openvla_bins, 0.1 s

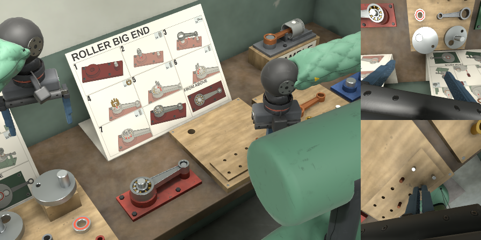R 238 59 1209, 5 75 66, 100 -9 3, 6. L -304 7 1027, 0 76 66, -94 22 -25, 110. Camera 1743, -5 -76 -65

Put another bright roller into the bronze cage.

126 124 123 128 128 128 1 128 128 128 128 128 128 255
